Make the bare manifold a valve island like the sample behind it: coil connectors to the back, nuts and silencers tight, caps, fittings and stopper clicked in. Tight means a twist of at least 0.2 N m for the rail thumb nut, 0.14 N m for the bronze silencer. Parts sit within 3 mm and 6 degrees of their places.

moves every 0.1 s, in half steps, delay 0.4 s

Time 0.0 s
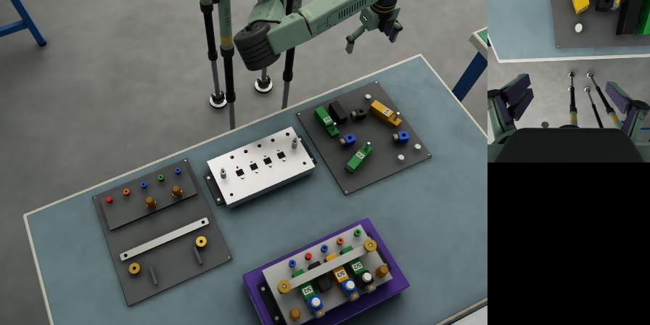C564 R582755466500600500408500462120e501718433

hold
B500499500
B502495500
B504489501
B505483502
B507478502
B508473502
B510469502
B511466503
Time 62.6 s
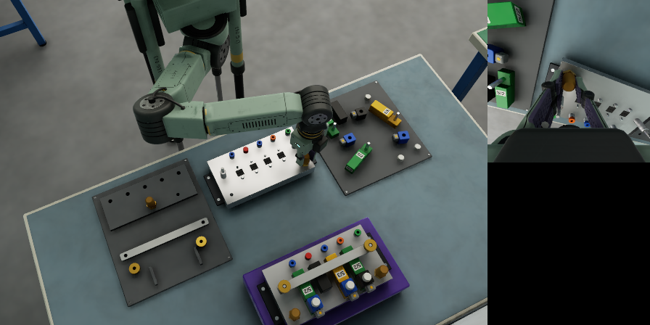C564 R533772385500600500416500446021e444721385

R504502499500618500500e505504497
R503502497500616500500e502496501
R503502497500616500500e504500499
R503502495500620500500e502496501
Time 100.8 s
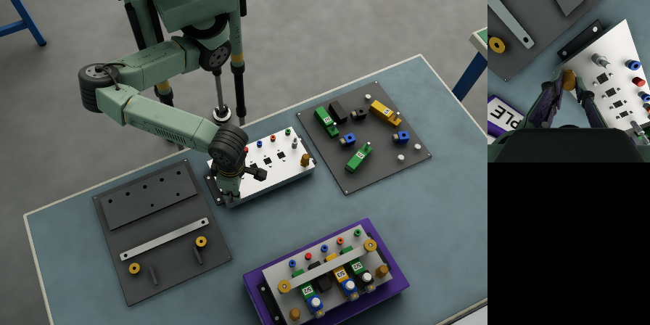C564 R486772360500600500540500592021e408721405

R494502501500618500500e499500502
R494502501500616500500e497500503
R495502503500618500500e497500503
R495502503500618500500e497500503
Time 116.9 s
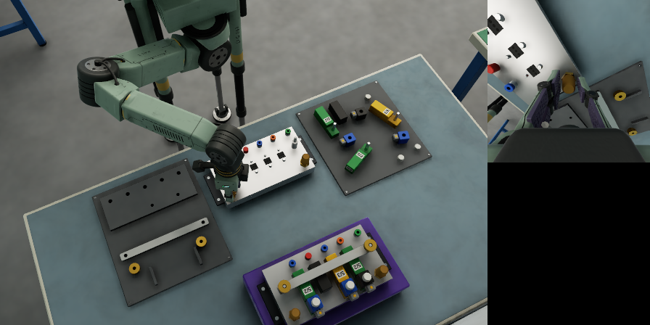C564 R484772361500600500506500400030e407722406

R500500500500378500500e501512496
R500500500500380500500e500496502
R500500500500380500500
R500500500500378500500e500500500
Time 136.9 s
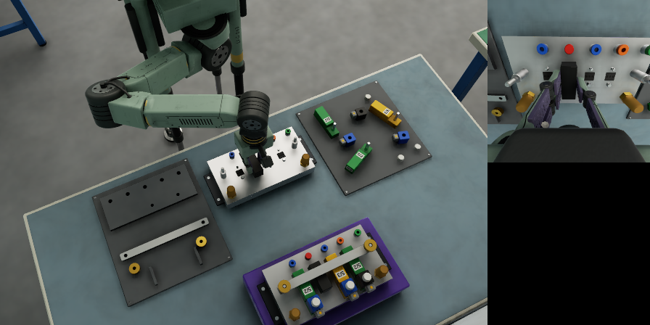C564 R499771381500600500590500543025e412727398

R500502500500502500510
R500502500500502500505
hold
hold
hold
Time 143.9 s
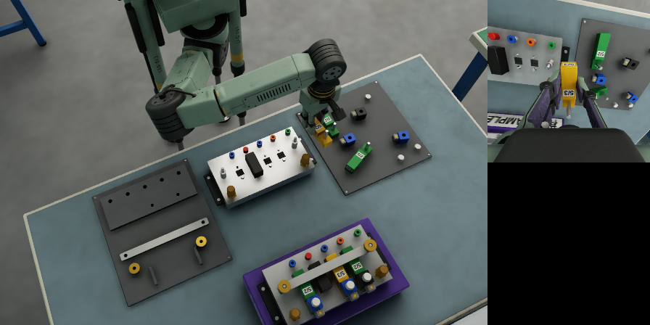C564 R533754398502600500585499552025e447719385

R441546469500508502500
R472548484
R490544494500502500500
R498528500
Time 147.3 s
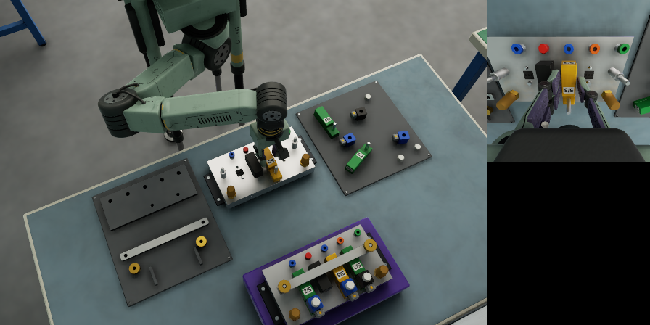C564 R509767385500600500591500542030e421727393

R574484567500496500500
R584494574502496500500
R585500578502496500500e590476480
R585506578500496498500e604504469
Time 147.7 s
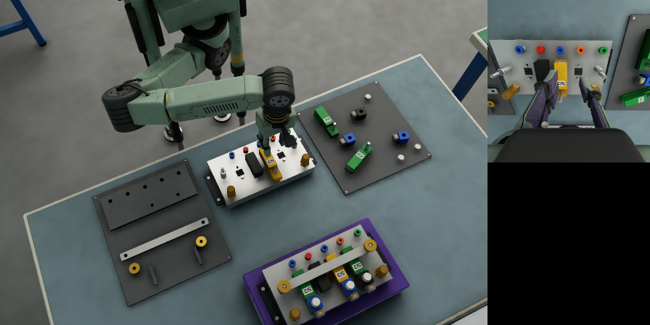C564 R516759392500600500590500543038e428720392

R584514576500496498500e607506474
R581524573502496500500e608514478
R572534567502496500500e601526482
R553540547e571526487
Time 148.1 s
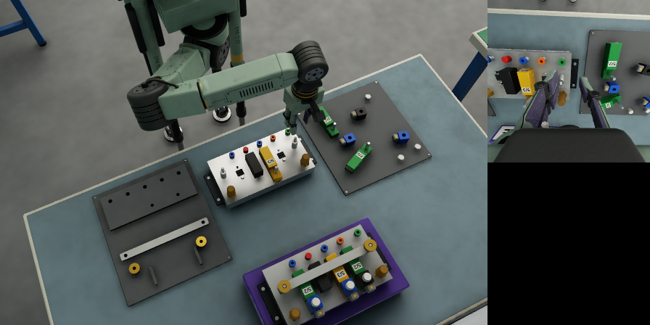C564 R534759408500600499589500546038e448715387

R531540527e540518494
R511526510
R503514503
hold
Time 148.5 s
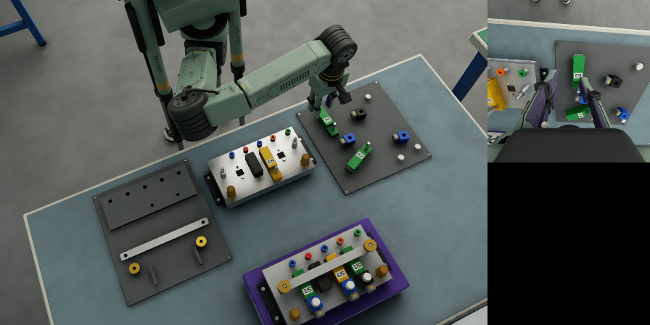C564 R549765422499600500588501548038e469719383

R500502500
hold
R500500500500498500500
hold
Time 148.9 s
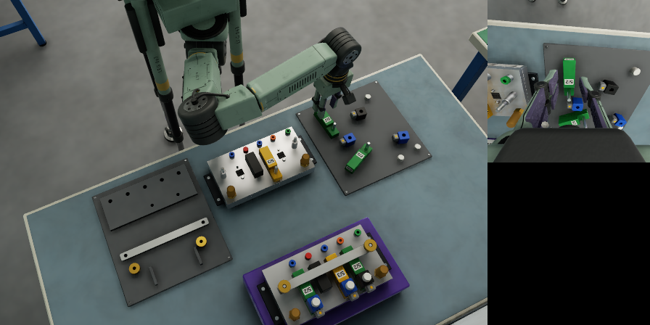C564 R550769423500600500588500548038e470720383

hold
R500512498
R500526498
R500536498
R501538498
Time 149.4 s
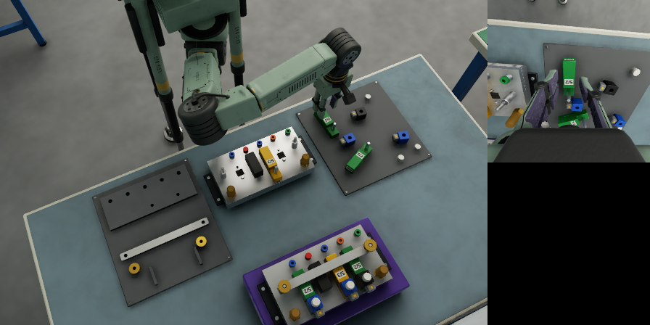C564 R550769423500600500587500549038e470720383

R500534500
R500528500
R500516500
R500508500
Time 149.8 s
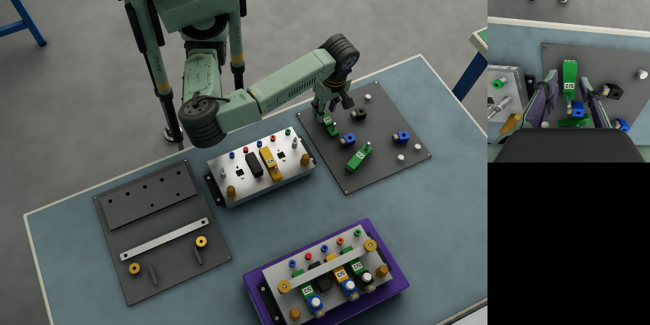C564 R550777423500600500587500549038e470723382

hold
hold
R500500500498500500462
hold
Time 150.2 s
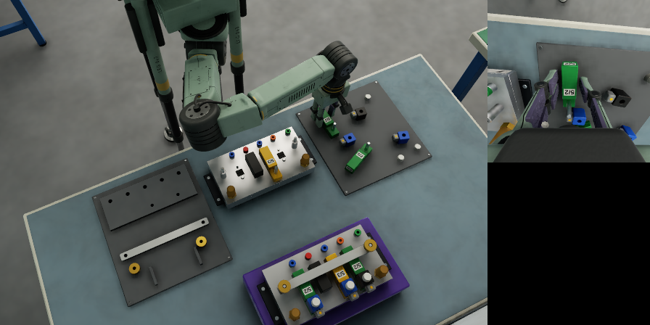C564 R550780423500600500587500549038e470725381

R500500500500500500500
hold
hold
hold
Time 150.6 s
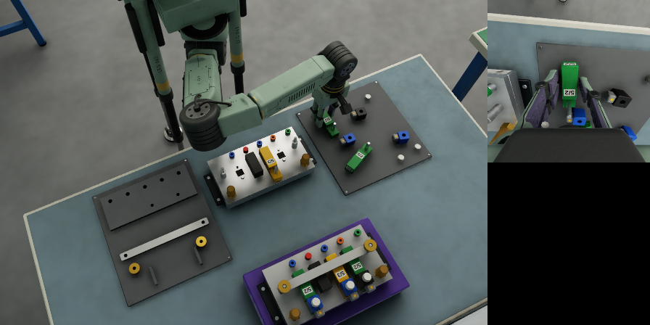C564 R550780423500600499587500549030e470724381

hold
hold
R500486500
R500470500
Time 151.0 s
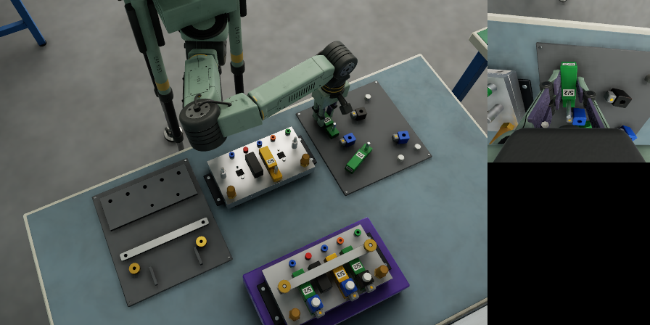C564 R550780423500600500587500549025e470725381

R495450497
R485434489500502500500
R462418472e456480506
R442410454500502500500e433486506
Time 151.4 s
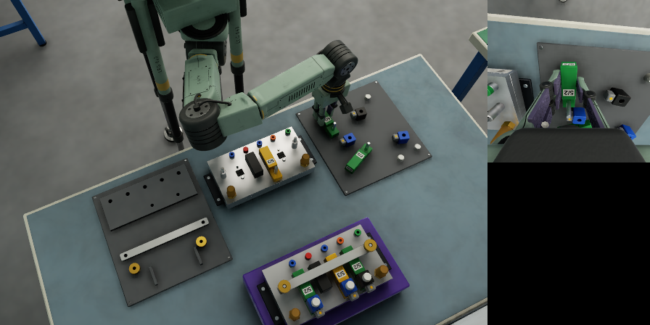C564 R550776423500600500587500549025e470723382

R424422442500504500500e416494508
R412436433e406504510
R404454425500502502500e400514512
R401468423500502502500e392498528
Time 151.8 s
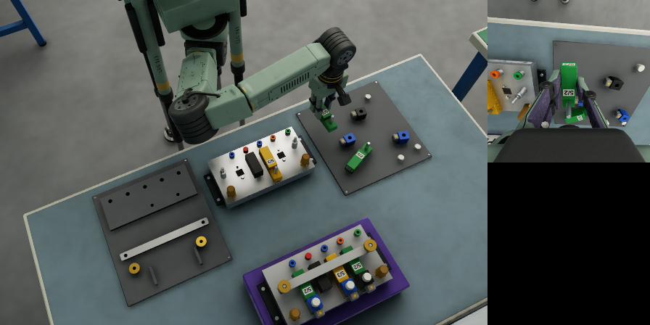C564 R543761417501600500588499548025e461719383

R398482420499504502500e390500537
R397494422e392500547
R399512422500502502500e396500554
R399526422500504502500e403504556
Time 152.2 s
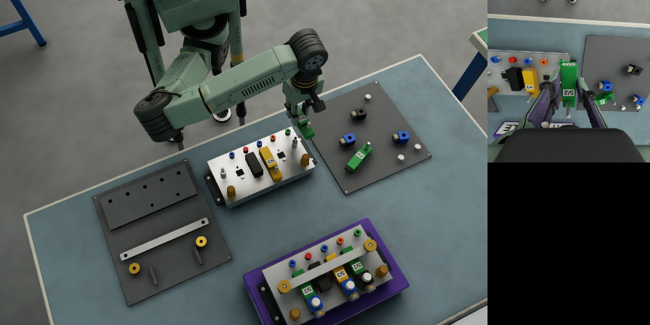C564 R520750400501600500589499545025e439720387

R407548430e416516551
R422564441498502500500e429516548
R447568459498502500500e450520533
R473556480
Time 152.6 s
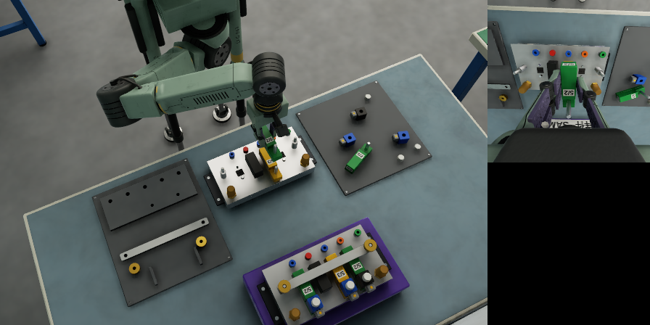C564 R502752386500600500590500544025e417721398

R492536492
R500518498
R500506500
hold
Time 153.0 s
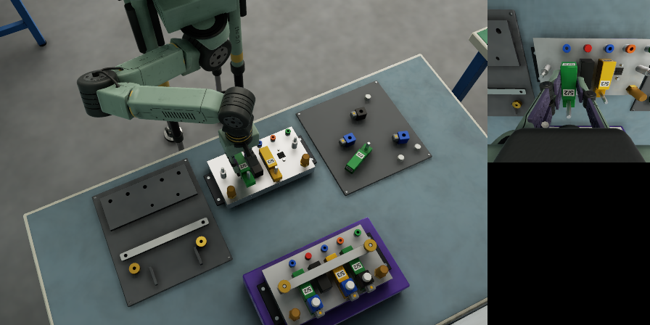C564 R490765377500600500590500543025e406726404

R500500500
hold
hold
hold
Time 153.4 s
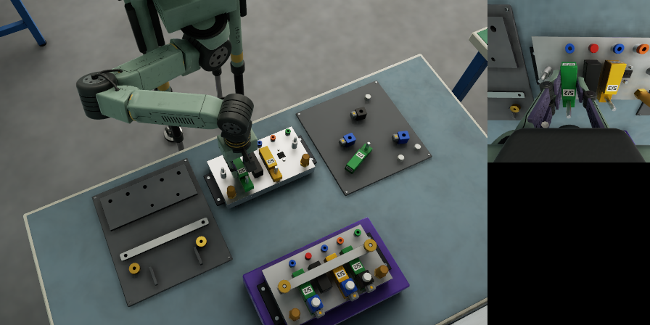C564 R489768376500600500590500543025e406727404

hold
R502504500500502500500
R502510501
R502512501
R500510500
R500512500
R500514500
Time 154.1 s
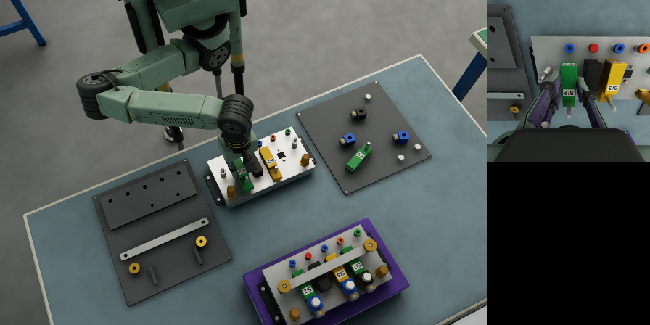C564 R490769376500600500591500542025e406727404

hold
R500502500
hold
hold
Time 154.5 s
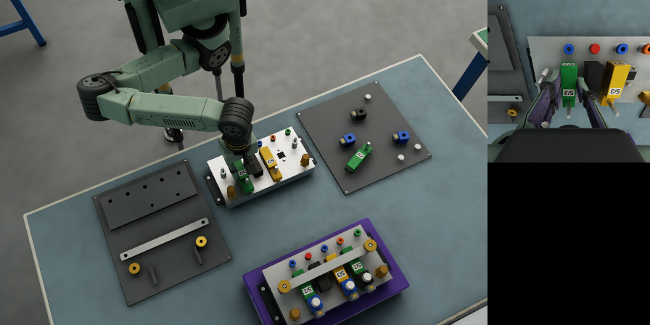C564 R490772376500600500591500542025e405729404

R500502500500500500510
R500502500500500500504
hold
hold
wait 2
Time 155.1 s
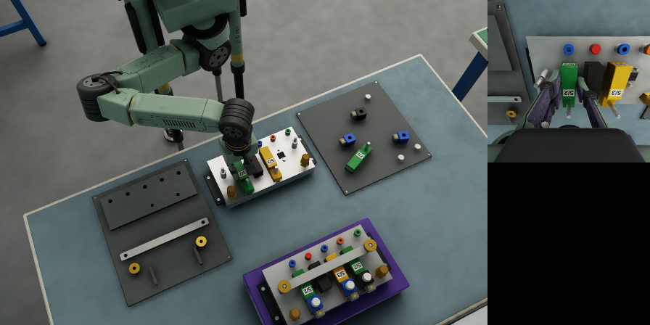C564 R490772376500600500591500542030e405729404

R500488500
R500476500502500500500
R500462500
R504456501500496500508
R528454504500478500500
R558460509500456500500
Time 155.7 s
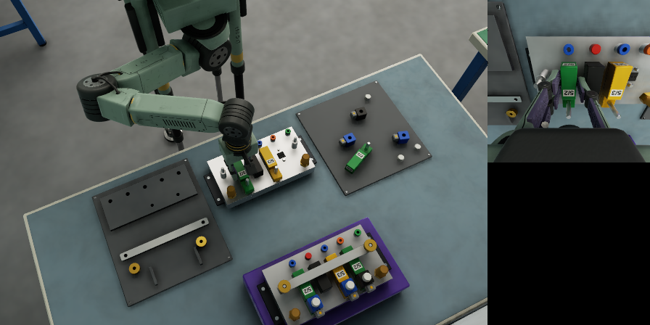C564 R490769376500600500591500542030e406728404

R591472511500432500500
R617486515500418500500
R630494518500412500500
R632498519500412500500
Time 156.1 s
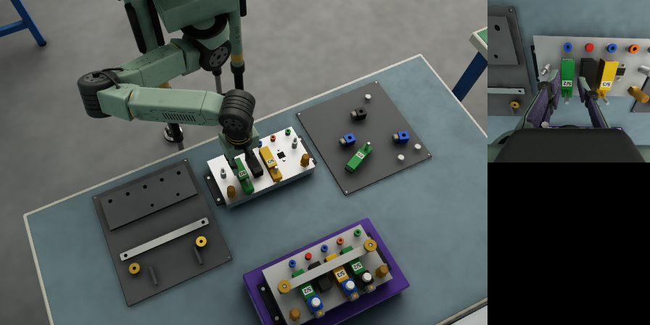C564 R494761377500600500586499552037e412724400

R630502518500414498500e623504456
R632502518500412498500e621486475
R634504519500410498500
R632510518500412498500
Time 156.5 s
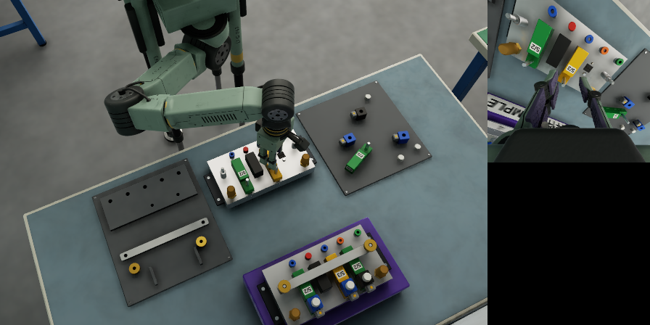C564 R519758380499600501541500591038e437724386

R627524517499414496500
R617534515499418496500
R587544512500432498500e579524502
R553546506498450499500e538504505
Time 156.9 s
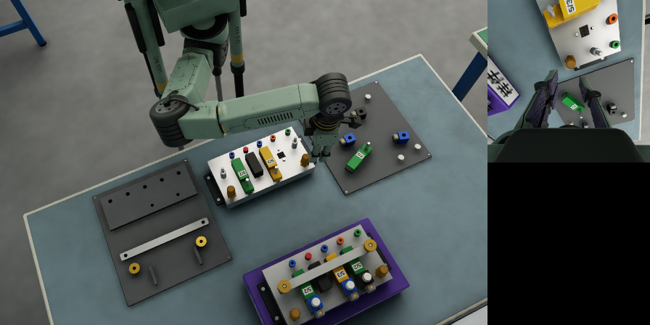C564 R547758384499600501476499597038e465724381

R523532501499474496500e511494503
R505516497
R499506496500500498500
hold
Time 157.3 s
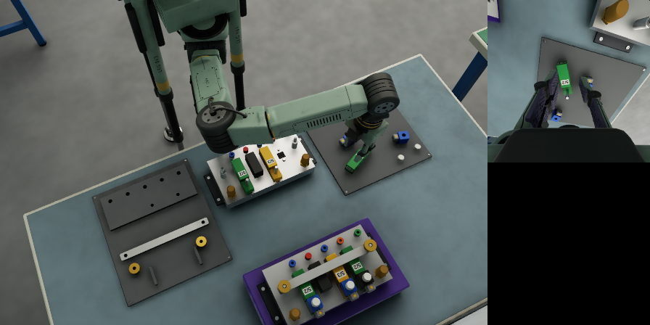C564 R569766388499600501429498570038e483728382

hold
R500512500
R500524498
R500536498498500500500
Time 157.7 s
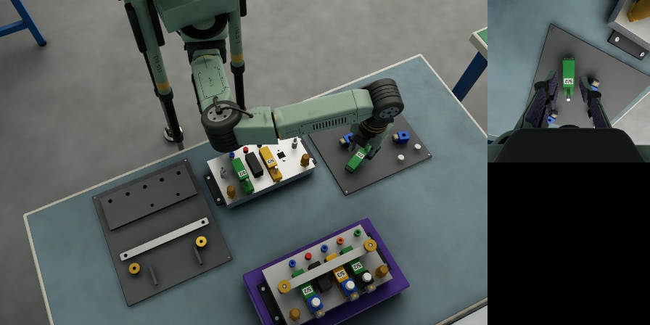C564 R570769387500600501424500565038e482727382

R500540498
R500536500
R500526500
R500516500
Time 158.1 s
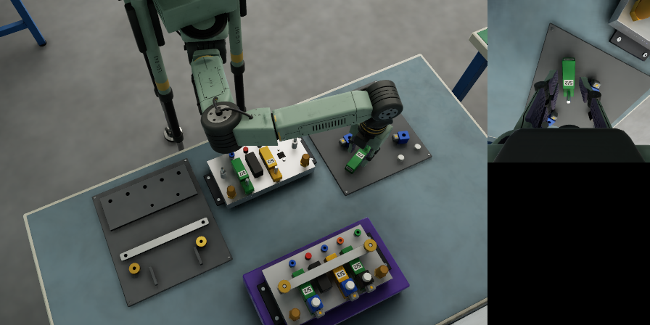C564 R570774387500600500424500565038e482729381

R500508500
hold
hold
R500500500500500500462
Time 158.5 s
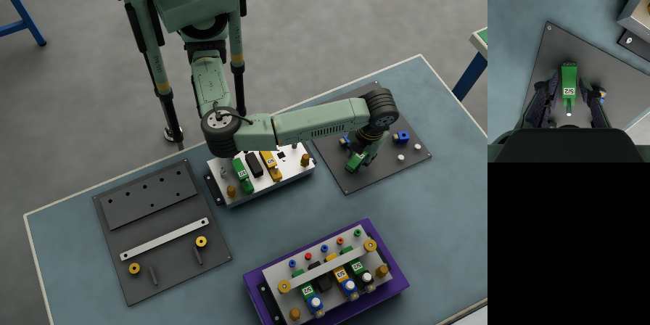C564 R570780387500600500424500565038e481732380

hold
hold
hold
hold
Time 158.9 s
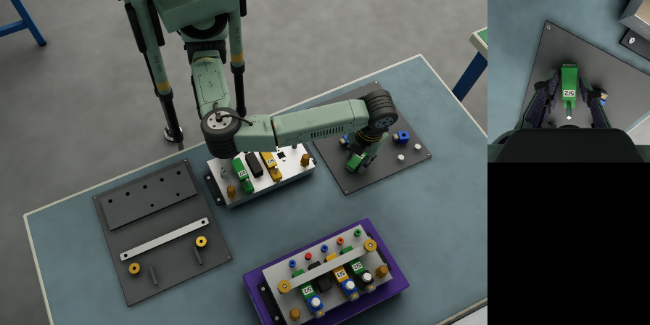C564 R570780387500600500424500565036e481732380

hold
hold
hold
R500486500
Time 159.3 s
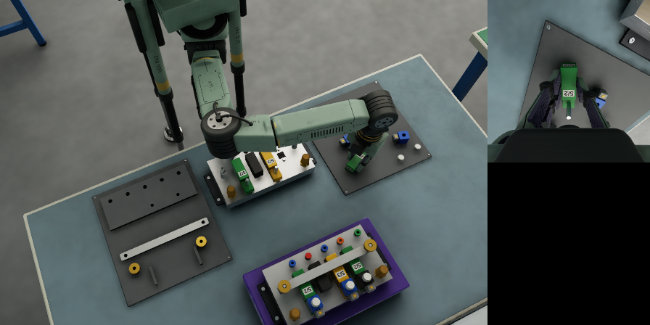C564 R570780387500600500424500565026e481732380

R498470500500504500500
R494452501500524500500
R484440502500548500500
R460428504500572500500
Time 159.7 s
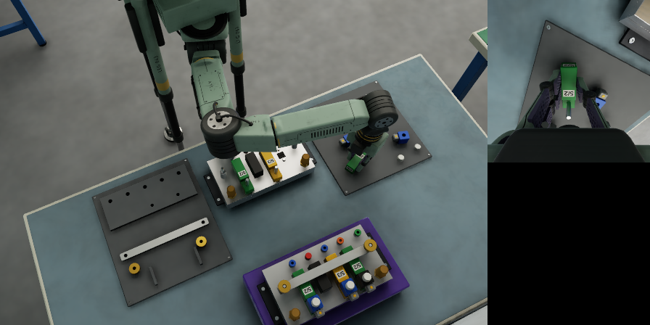C564 R570779387500600500424500565025e481732380

R433420504500590500500
R413430505502596500500
R396442505502602500500
R388462506500602500500e393478516
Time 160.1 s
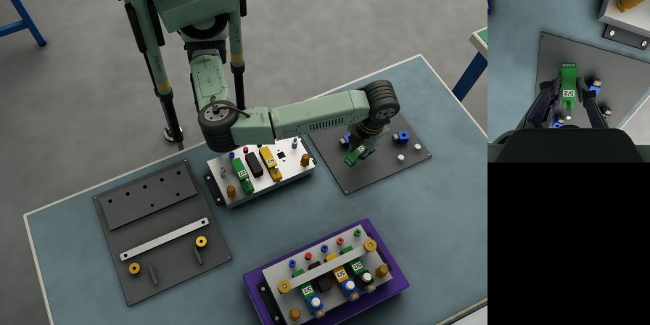C564 R566767387500600499450500586025e478724382

R384476507500602502500e391490518
R384496505502600501500e387492525
R386512505502600501500e387508525
R407536506502592501500e405516525
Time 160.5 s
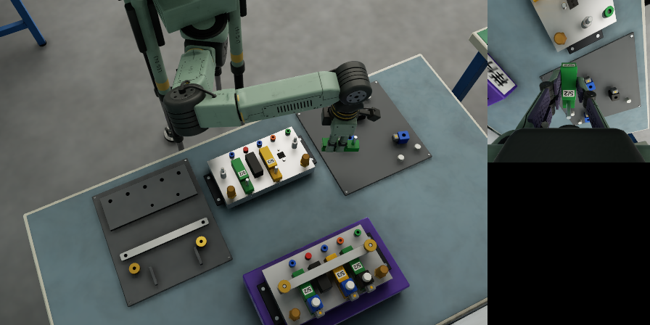C564 R545755389501600499521501598025e457714386

R433556504502578501500
R466556502500546502500
R488544501500516500500
R500528498
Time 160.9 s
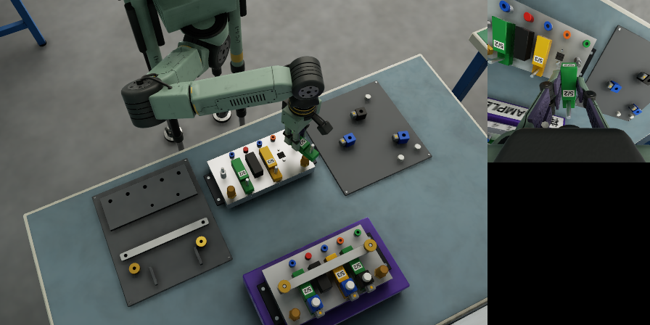C564 R522757390501600499580500560025e434715391

R500516498
R500506500500500500500
hold
hold
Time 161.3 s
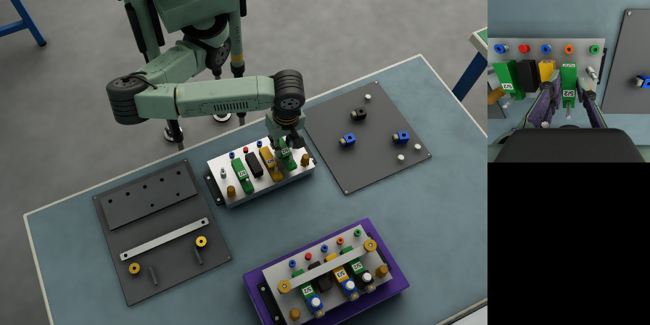C564 R518767390500600500591500542025e428717393

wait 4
R500504500
R500510500
R500512500
R500510500
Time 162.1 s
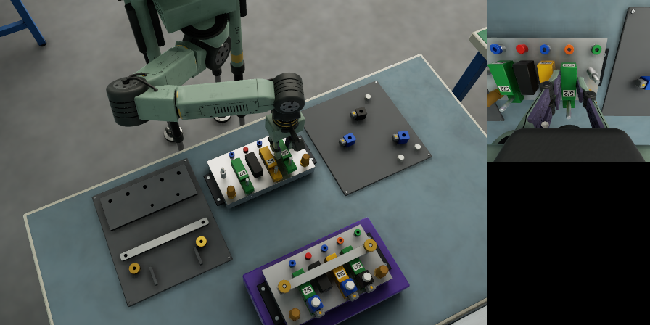C564 R518768390500600500591500542025e428717393

R500510502
R500512502
R500510500
hold
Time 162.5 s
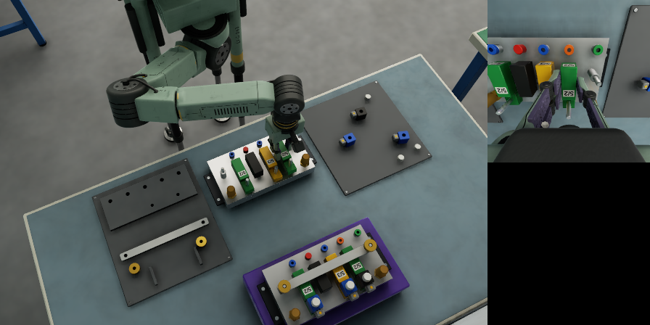C564 R518770390500600500591500542025e428718393

hold
R500502500500502498510
R500502500500502498504
hold
hold
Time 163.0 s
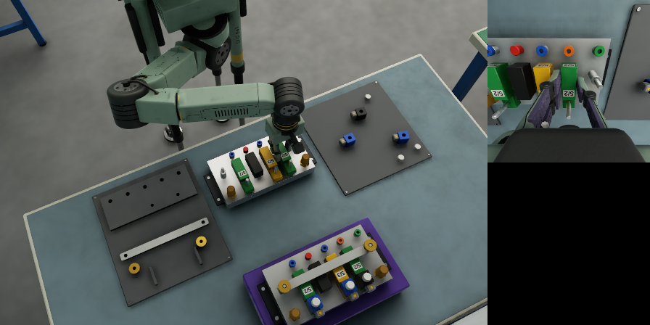C564 R518772390500600500591500542025e428718392

hold
hold
R500486500
R500470500500500502500
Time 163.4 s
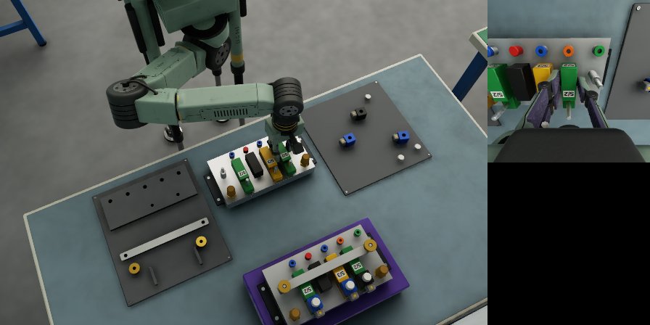C564 R518772390501600500591500541030e428719392

R500454500
R497448497500500502503
R480454484500510500500
R458468469498524500500
R432484450500538500500
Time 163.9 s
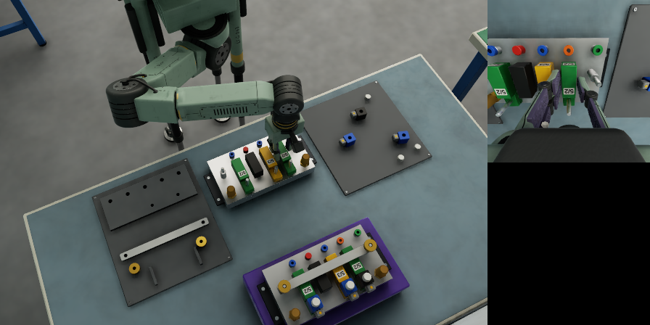C564 R518766390500600500591500541030e428716393

R412494435500546500500
R397498424500552500500
R395498423500554500500e438512542
R397500422500554500500
